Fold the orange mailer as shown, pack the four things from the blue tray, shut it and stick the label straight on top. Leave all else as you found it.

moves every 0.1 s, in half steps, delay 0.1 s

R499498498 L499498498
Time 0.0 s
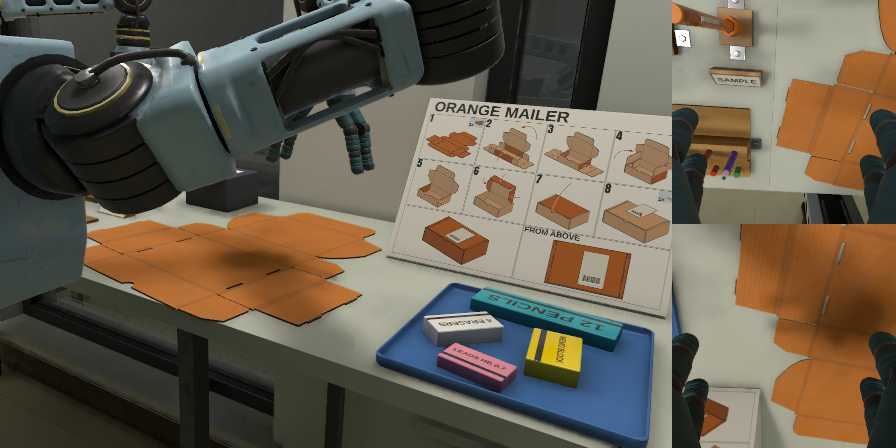C516 R495532446500600500410500544112t519434631i519566631m481566631r481434631e520490375 L407531515500600500590500456112t519566631i519434631m481434631r481566631e343489476

R499494498 L499494498
R499480498e500482503 L499480498e503482500
R499460498e500462503 L499460498e503464500
R497442497e500446503 L497442497e503448500
R497436497e498442504 L499436496e506444500
R497438497e498444504 L497438497e506444500
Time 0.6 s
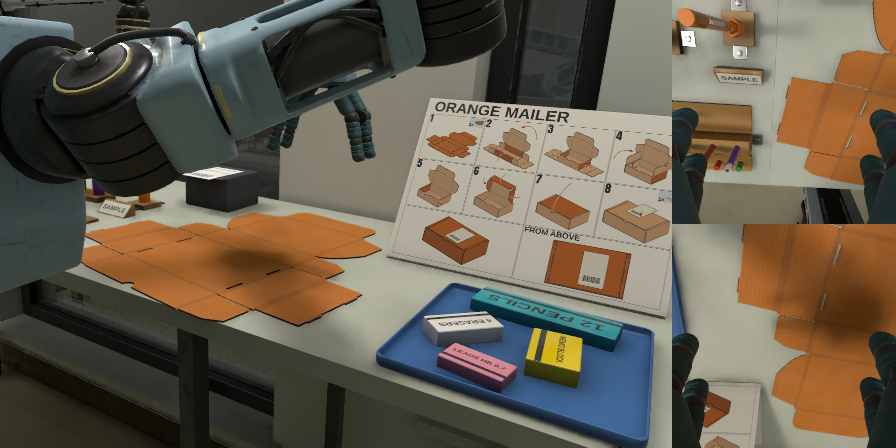C516 R495525446500600500410500544112t519434631i519566631m481566631r481434631e520483375 L407524515500600500590500456112t519566631i519434631m481434631r481566631e343481475

R499448498e500448503 L499448498e504448502
R499464498e501456502 L499464498e501456502
hold
hold
hold
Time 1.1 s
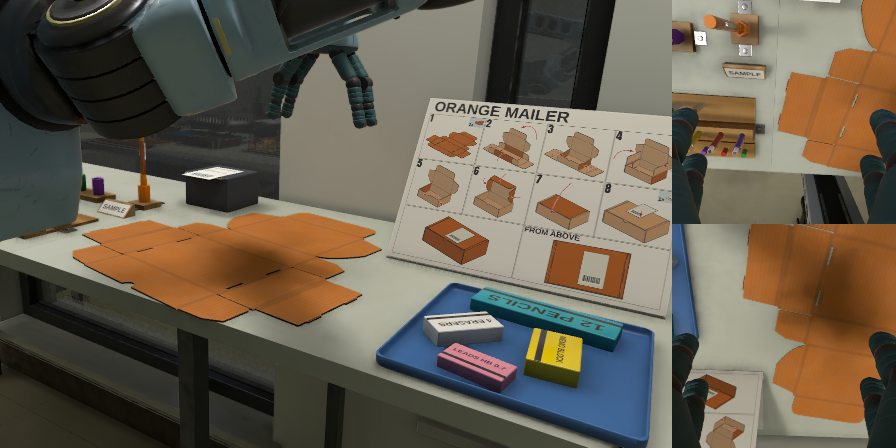C516 R495517446500600500410500544112t519434631i519566631m481566631r481434631e520475375 L407516515500600500590500456112t519566631i519434631m481434631r481566631e343473475

hold
hold
B500500499
B498502490
B496506474
B493509458
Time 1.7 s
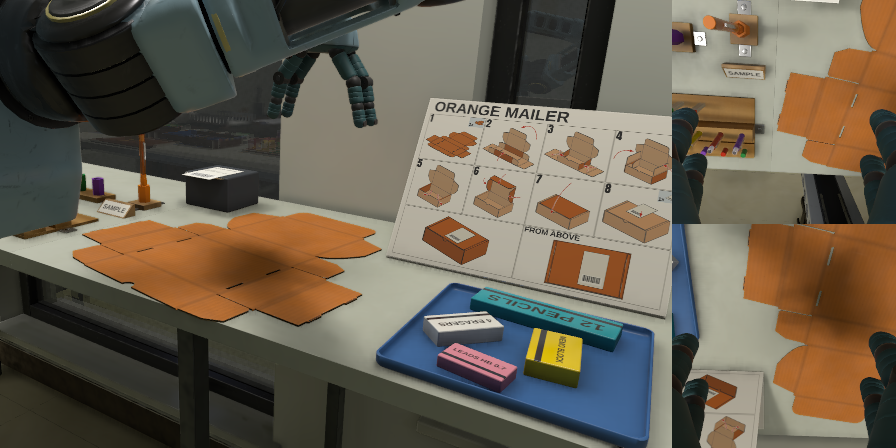C516 R495517445500600500411500545112t519434631i519566631m481566631r481434631e520475374 L408516515500600500589500455112t519566631i519434631m481434631r481566631e343473476

B492510454
B493508462
B497505480
hold
hold
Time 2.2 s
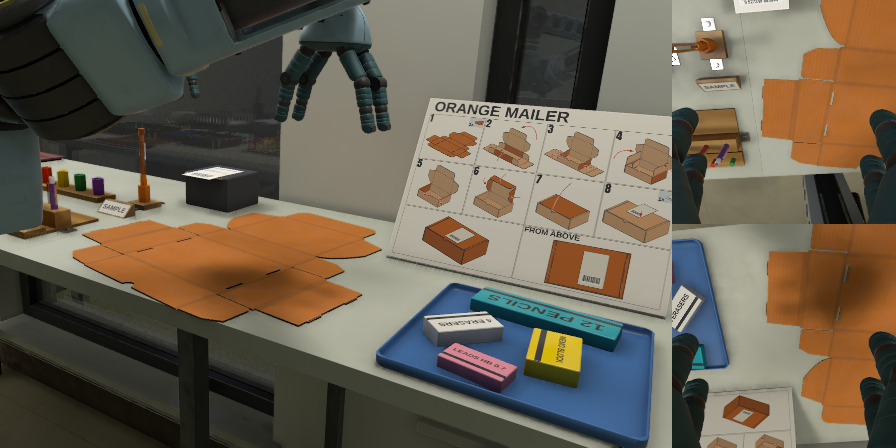C516 R498516430500600500417500556112t519434631i519566631m481566631r481434631e514475357 L421515511500600500583500444112t519566631i519434631m481434631r481566631e352473481

hold
hold
hold
hold
hold
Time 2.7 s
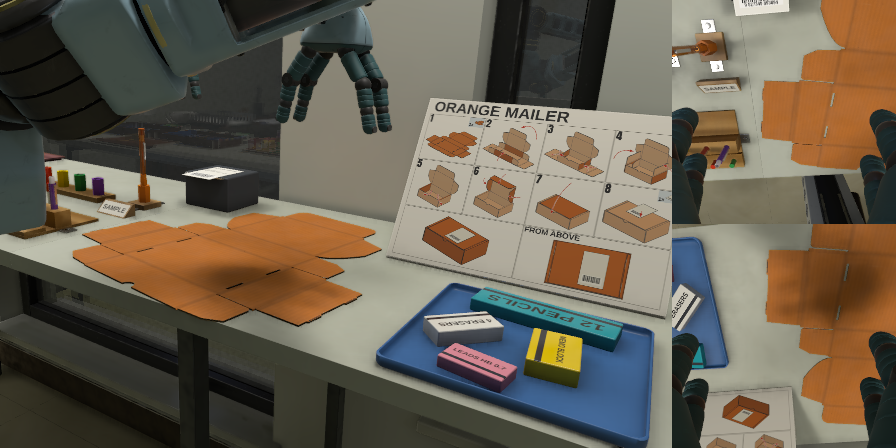C516 R499517431500600500417500556112t519434631i519566631m481566631r481434631e514475357 L421516511500600500583500444112t519566631i519434631m481434631r481566631e352473481

hold
hold
hold
hold
hold
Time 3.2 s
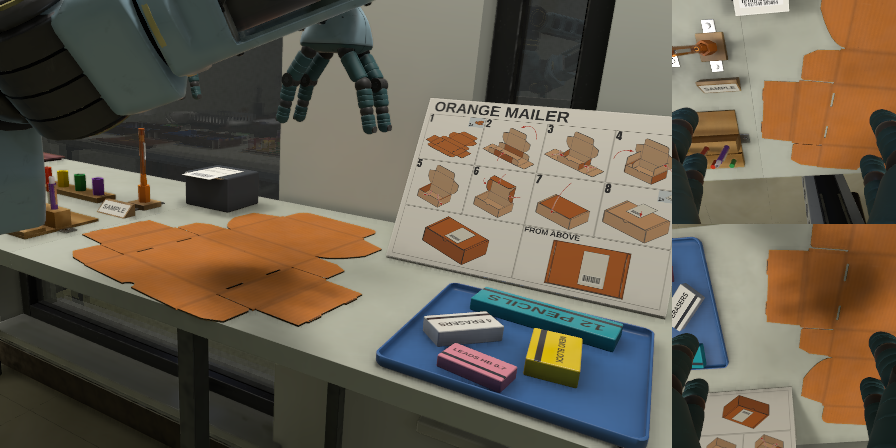C516 R499517432500600500417500556112t519434631i519566631m481566631r481434631e514475358 L421516512500600500583500444112t519566631i519434631m481434631r481566631e352473481

L499500498
hold
R499500498
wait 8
R500514506500474500500t500511500i500490500m500490500r500510500 L506534492496502495500t500489500i500511500m500511500r500489500
R499532514500448500500t500512500i500488500m500488500r500512500 L515570487494504490500t500488500i500512500m500512500r500488500
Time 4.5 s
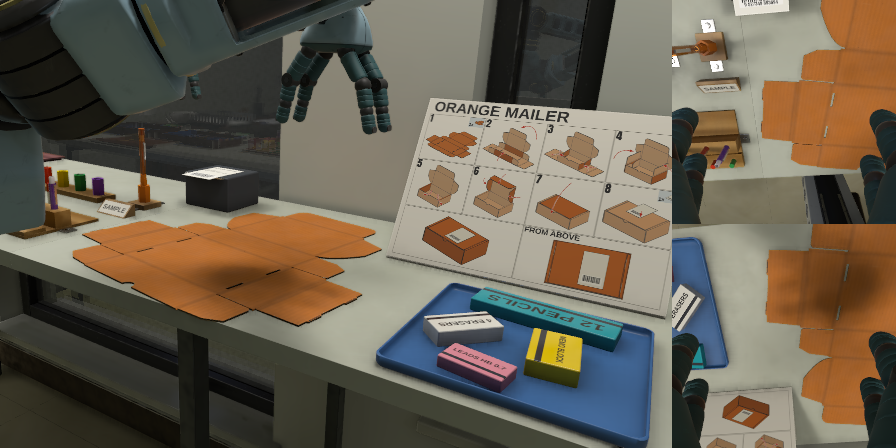C516 R499517432500600500417500556112t519434631i519566631m481566631r481434631e514475358 L421516512500600500583500444112t519566631i519434631m481434631r481566631e352473481

R499546520500428500500t500511500i500489500m500489500r500511500 L521600484491504487500t500489500i500511500m500511500r500489500
R498550523500422500500t500510499i500490499m500490499r500510499 L524606485490504485500t500489499i500511499m500511499r500489499
R500548521500420500500t500511498i500489499m500489499r500511499 L524606485490504485500t500489499i500511500m500511500r500489500
R499548520502420499500t500511494i500489496m500489496r500511496 L524606482488506484500t500488494i500511496m500511496r500489496
R500548518503422500500t500515486i500488489m500488489r500512489 L523606480490506482500t500486485i500512488m500512488r500488488e498546513
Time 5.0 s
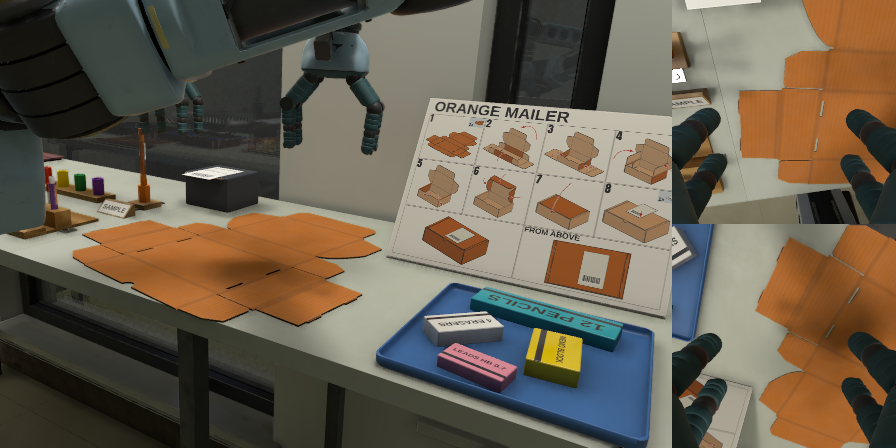C516 R499526436500600499400500506077t519454630i519548631m481548631r481452631e515480362 L426537509509599493581489442077t519546630i519452631m481452631r481548631e350484485

R499548520503422500500t500516483i500483482m500483482r500517482 L522606483491504484500t500484483i500516484m500516484r500484484
R500548521500422500500t500513486i500485484m500485484r500515484 L522606486491504484500t500488486i500515484m500515484r500485484
R500548521500420500500t500508491i500489488m500489488r500511488e500514524 L523606490491504487500t500491491i500511488m500511488r500489488
R500548521500422500500t500503497i500496495m500496495r500504495 L524606503t500497497i500507492m500507492r500493492
R499546520503422500500t500502498i500498497m500498497r500502497 L522600513498502494500t500498498i500502497m500502497r500498497
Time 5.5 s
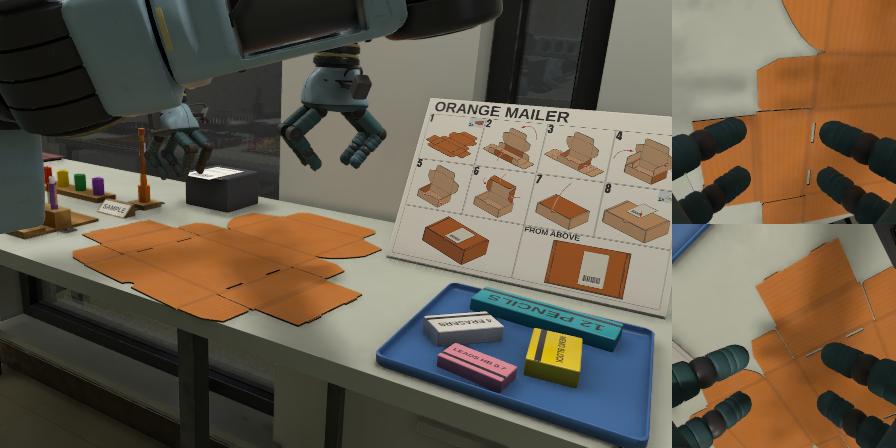C516 R499536440500600500410499455039t519473612i519529613m481529613r481471613e516483366 L431557506518597486577477441040t519527612i519471614m481471614r481529614e350492487

R497544518506422500500t500499500i500500499m500500499r500500499 L513570512t500500499
R499540517508422501500t500504498i500493498m500493498r500507498 Lt500496498i500504499m500504499r500495499
R498534515511422501500t500501499i500498498m500498498r500502498 L501508502t500499500i500501500m500501500r500499500
R498530513513422499500t500505498i500493497m500493497r500507497 L499500498t500496498i500506497m500506497r500494497
R495528512514422501500t500499500i500501499m500501499r500499499 Lt500501500i500499499m500499499r500501499
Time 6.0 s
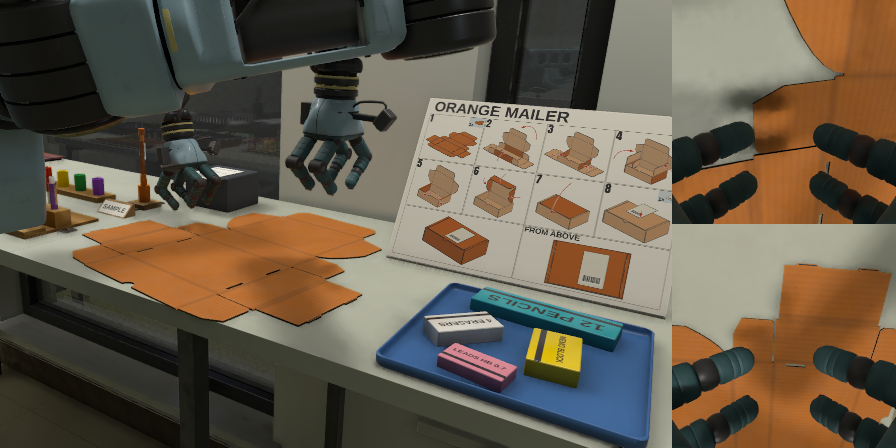C516 R499546445498600503455502411031t519476609i519524610m481524610r481476610e517488368 L435571508520597484576474440032t519524609i519476610m481476610r481524610e355498487

R496528514515422502500i500502500m500502500r500498500
R496530514515422502500
R498528513517422501500e503514495
R498528513517422501500e503516495
R498528513515422502500
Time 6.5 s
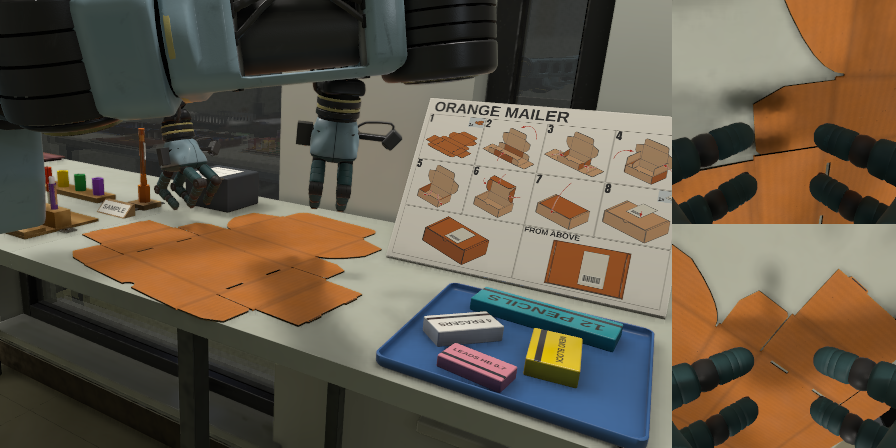C516 R498553449493599512511513401033t519475609i519525609m481525609r481475609e518492367 L435571508520597484576474440033t519524609i519475609m481475609r481525609e355499487

R496528514515422502500
R498530515514422501500
R498534515515424502500
R500542518514426501500
R506562522511444501500
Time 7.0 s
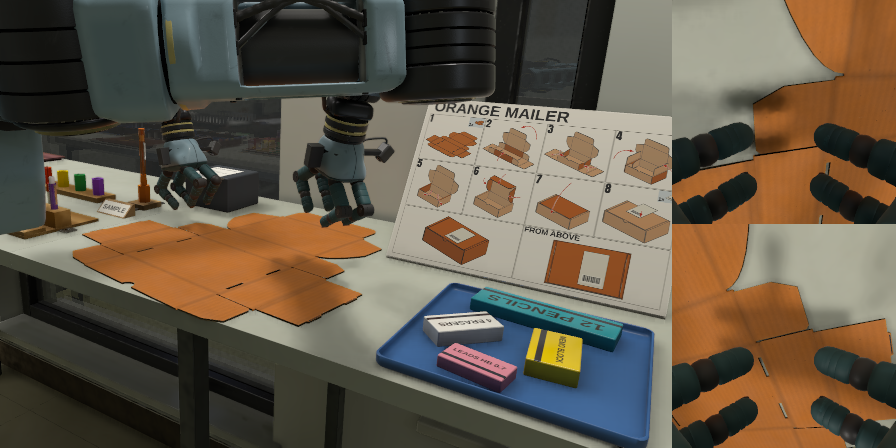C516 R498559452483597515562523425033t519475609i519525609m481525609r481475609e518498369 L435571508520597484576474440033t519524609i519475609m481475609r481525609e355499487

R513578524508464501500
R513564518
hold
hold
hold
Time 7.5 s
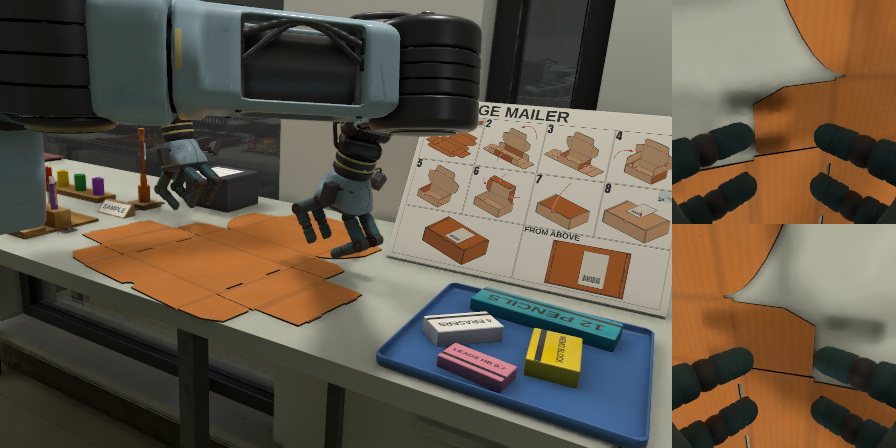C516 R500571456479597515576526441033t519475609i519525609m481525609r481475609e517503373 L435571508520597484576474440033t519524609i519475609m481475609r481525609e355499487

hold
hold
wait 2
R496498498
hold
hold
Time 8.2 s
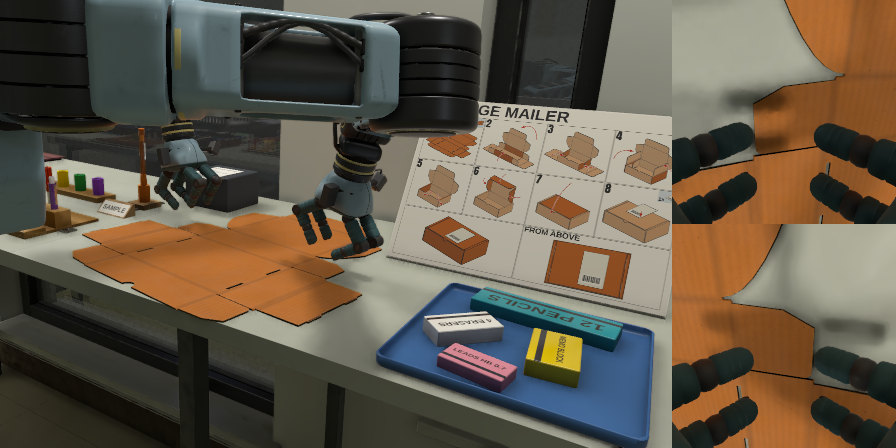C516 R500571456479597516576526440033t519475609i519525609m481525609r481475609e517503372 L435571508520597484576474440033t519524609i519475609m481475609r481525609e355499487

hold
R498526501 L500524497
R500550506 L502548496
R500558506e493518517 L503556495
R498544504502500499500 L505544496
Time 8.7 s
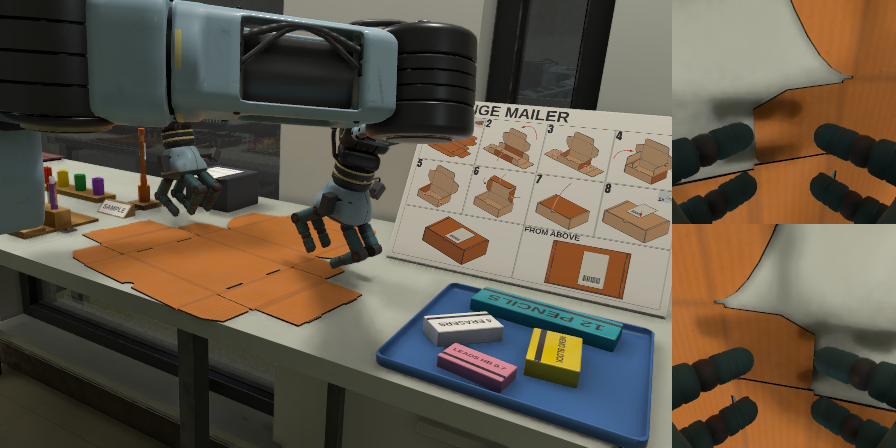C516 R500576457479597515576526440033t519475609i519525609m481525609r481475609e517505373 L435576507520597484576474440033t519524609i519475609m481475609r481525609e355500487

R493522504 L506522492
R487508506 L511508488
R485504507 L511500488
R490502506m500501501
R490498506i500501501 L506498495499500498500
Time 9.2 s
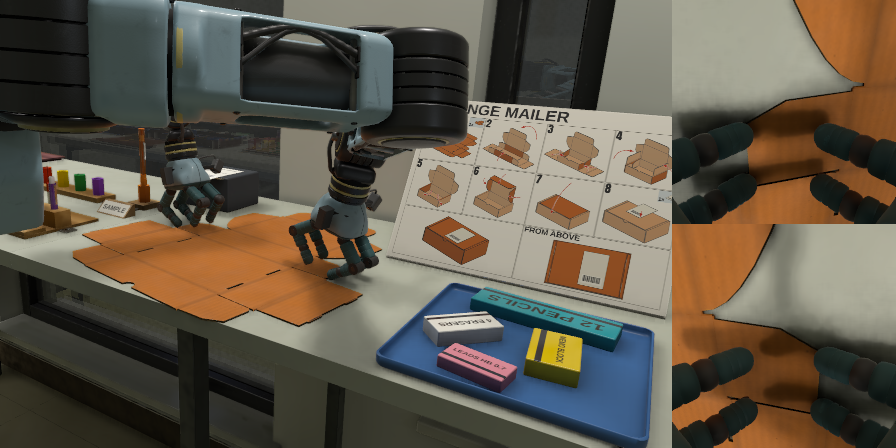C516 R499580458480597516576525440033t519475609i519525609m481525609r481475609e516506376 L436579506520597485576475440033t519524609i519475609m481475610r481525609e358503487

R491494505i500501501m500501501 L506494495
R491488505503498503500 L506486495497500497500
R491480505 L506478495497500497500
R488466505504500505500i500499500m500499500e501498502 L508464491496500495500i500502499m500502499e497484500
R482452507505500506500i500498499m500498499e500486500 L511452485496500493500e497482500
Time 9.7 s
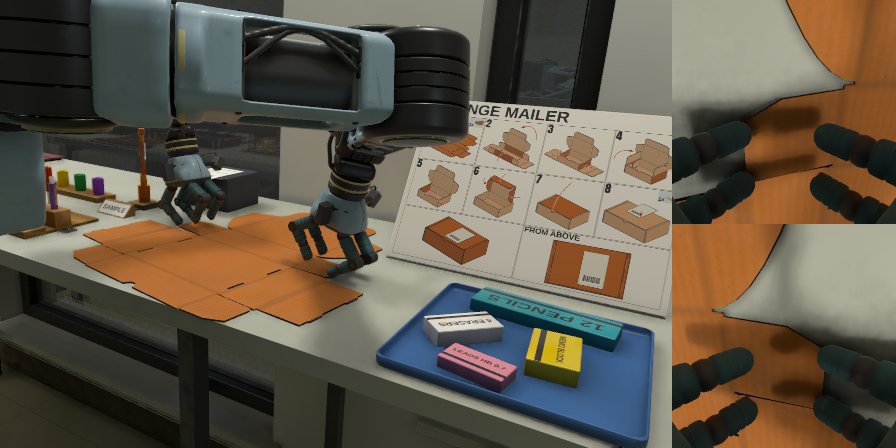C516 R498577459479596516576527441036t519475609i519527611m481527611r481475609e516505375 L437577506521596483576473441035t519524609i519474611m481473611r481525609e357501487

R473444515507500508500i500497498 L520444477495500491500m500503498e503478500
R464438523508498509500m500497497 L530440471494500490500i500503498
R452444534509498513500i500496497m500496497 L542446463490500488500
R443454541512500516500i500496497m500496497 L553456457487500485500i500503498m500503498
R436472548514500519500i500497498 L560472453484500482500m500502499
